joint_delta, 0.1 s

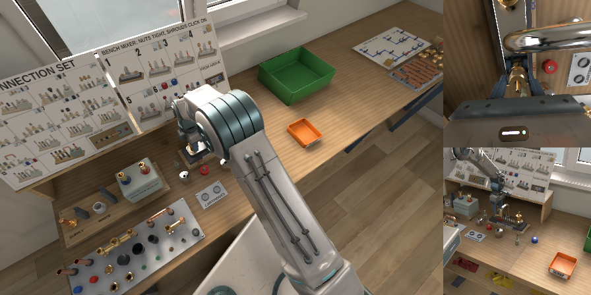R joints -76 57 -5 77 6 46 86, 243 591 84, 0 0 -100, -29 -96 0, 45. Torso joints 589. Base. Head 41 58. Camera -24 196 797, 40 35 -85, 66 -75 0

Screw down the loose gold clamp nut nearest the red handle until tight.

R538497563504424494275500 B500500500 E500500
